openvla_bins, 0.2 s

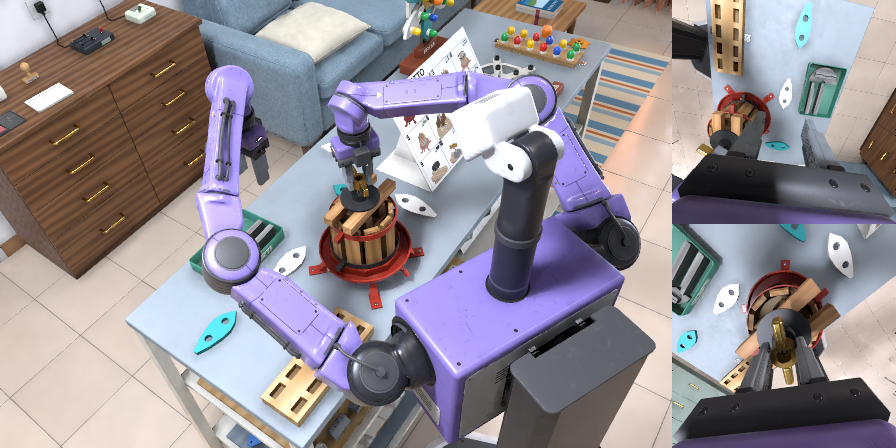R 50 -98 1342, 10 68 73, 93 -31 17, 33. L -176 -108 1255, 10 68 73, -80 -39 47, 52. Base. Camera 1206, -10 -68 -73

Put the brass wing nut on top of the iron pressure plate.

128 128 128 136 187 192 64 128 128 128 128 128 128 140 128 128 128
